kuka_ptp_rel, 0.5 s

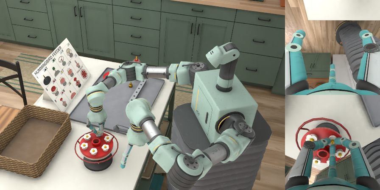R joints 78 34 -74 87 -142 121 25, 555 -199 148, 1 0 -100, -96 26 -1, 13, tips 0 -15 146, 13 7 146, -13 8 146. L joints 109 35 -86 111 -112 121 -54, 427 144 325, 0 0 -100, 0 -100 0, 142, tips 0 82 147, 71 -41 147, -71 -41 147. Torso joints 384. Base. Camera 632 1031 1362, -19 -76 -63, -97 23 1

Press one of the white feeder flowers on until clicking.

R: PTP_REL {A1 4.76, A2 -4.29, A3 -1.54, A4 -9.69, A5 1.53, A6 0.71, A7 -5.14}
R: GRIP(14.1)
R: SET_middle({middle_x 0.3, middle_y -1.0, middle_z 0.2})
L: PTP_REL {A1 0.08, A2 0.21, A3 0.21, A4 0.54, A5 0.08, A6 0.05, A7 0.34}
